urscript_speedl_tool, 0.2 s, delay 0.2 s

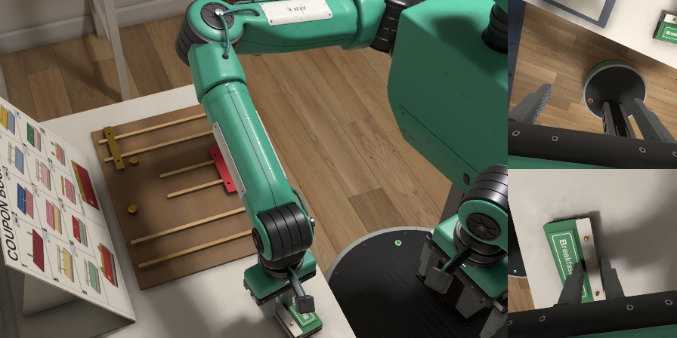R 41 1024 599, 0 100 1, -85 0 -52, 25. L 282 826 492, 0 100 0, -54 0 84, 110. Base. Camera 1059, 0 75 66, 100 0 0

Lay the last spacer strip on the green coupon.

speedl(in_tool([-0.004, 0.000, -0.038, 0.00, 0.00, 0.00]), a=5) # right
rq_move(186) # right
speedl(in_tool([0.000, 0.000, 0.000, 0.00, 0.00, 0.00]), a=5) # left
rq_move(0) # left
set_base([0.000, 0.000, 0.00])
